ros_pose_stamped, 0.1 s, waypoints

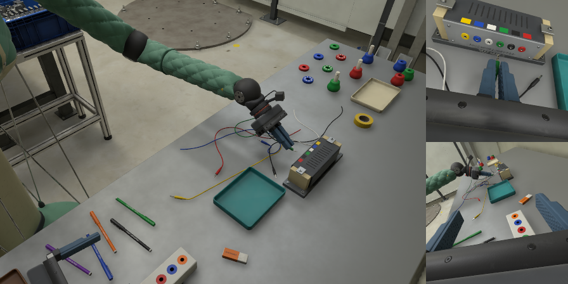R 598 -410 184, 68 72 -13, 71 -69 -13, 110. L 969 94 53, 68 -50 -53, -59 -81 0, 6. Camera 820 -672 774, -8 72 -69, 99 12 1
right_pose: {position: {x: 0.5981, y: -0.4096, z: 0.1843}, orientation: {x: -0.708, y: -0.250, z: -0.588, w: 0.302}}
right_gripper: {position: 0.1100}
left_pose: {position: {x: 0.9689, y: 0.0938, z: 0.0527}, orientation: {x: 0.831, y: -0.273, z: 0.461, w: 0.152}}
left_gripper: {position: 0.0064}

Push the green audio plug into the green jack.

right_pose: {position: {x: 0.5985, y: -0.4101, z: 0.1839}, orientation: {x: -0.708, y: -0.250, z: -0.588, w: 0.302}}
left_pose: {position: {x: 0.9781, y: 0.0847, z: 0.0507}, orientation: {x: 0.827, y: -0.274, z: 0.467, w: 0.155}}
left_gripper: {position: 0.0000}
